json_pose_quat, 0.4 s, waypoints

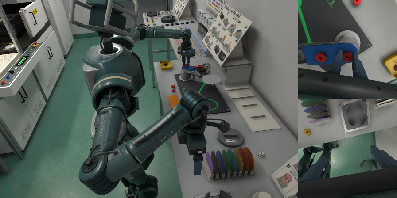R 284 -445 264, 1 0 -100, -1 -100 0, 110. L 460 430 108, 0 -1 -100, -62 79 -1, 23. Base. Camera 157 -886 837, 2 80 -60, 99 -8 -9
{"right": {"position": [0.284, -0.445, 0.264], "rotation": [0.001, -1.000, 0.003, -0.003], "gripper": 0.110}, "left": {"position": [0.460, 0.430, 0.108], "rotation": [0.000, 0.325, -0.946, 0.004], "gripper": 0.023}, "base": [0.000, 0.000, 0.000]}

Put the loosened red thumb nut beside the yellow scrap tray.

{"right": {"position": [0.284, -0.445, 0.263]}, "left": {"position": [0.461, 0.430, 0.110], "rotation": [-0.001, 0.707, -0.707, 0.004], "gripper": 0.010}}
